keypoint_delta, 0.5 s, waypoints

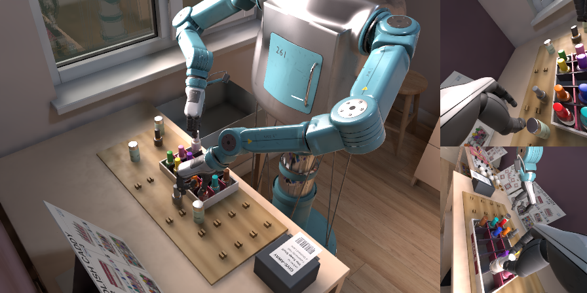R -67 780 997, -1 100 -4, -22 -4 -97, 5, tips 15 33 125, 16 61 126, 7 44 66. L -67 795 755, -4 100 1, 100 4 -2, 16, tips 15 -25 124, 15 -70 126, 6 -43 73. Base. Camera 922, 1 64 76, 100 -1 0

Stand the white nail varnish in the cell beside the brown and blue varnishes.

R567501420498500493502500502t501510497i502490497m500501497 L498503500499500500508501499t500500500i500500500m500500500 B501500500
